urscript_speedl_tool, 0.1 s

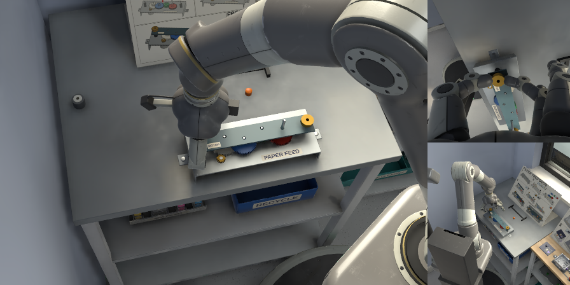R 7 938 524, 0 100 4, 7 -4 100, 20, tips 0 -23 157, 30 103 173, 0 19 159, -30 98 175. Base. Camera 1004, 3 87 49, 100 -4 0

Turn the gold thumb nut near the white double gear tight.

speedl(in_tool([0.001, -0.009, 0.000, 0.00, -0.06, 1.66]), a=5)
rq_move(246)
set_thumb([0.000, -0.021, 0.010])
set_index([0.000, 0.016, -0.012])
set_middle([0.000, 0.039, 0.020])
set_ring([0.000, 0.014, 0.004])
set_base([0.000, 0.000, 0.00])
